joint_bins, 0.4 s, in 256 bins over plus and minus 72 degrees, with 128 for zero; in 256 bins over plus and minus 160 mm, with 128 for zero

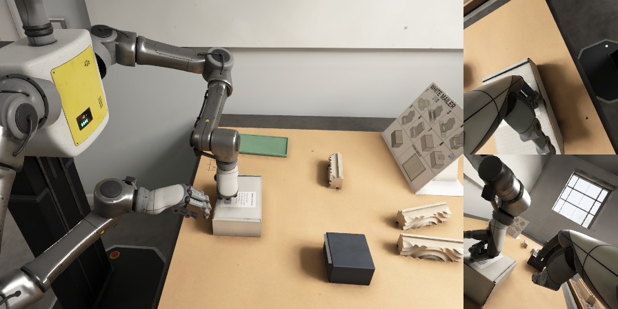R joints 1 52 -54 138 -40 -56 83, 459 -173 176, 56 21 -80, 80 9 59, 21, tips 15 32 135, 25 69 135, 7 69 135, -11 70 132. L joints 74 29 -92 107 72 -76 21, 491 34 72, -17 63 -76, -20 73 65, 37, tips 9 10 133, 22 -46 69, 7 -41 68, -11 -41 63. Torso joints 770. Base. Camera 617 -813 805, -8 82 -56, 100 9 -2

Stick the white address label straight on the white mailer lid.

128 128 128 128 128 128 128 131 126 117 128 128 140 128 128 140 128 128 139 128 134 138 135 140 135 125 131 93 128 128 128 128 128 128 128 128 128 128 128 128 128 128 128 128
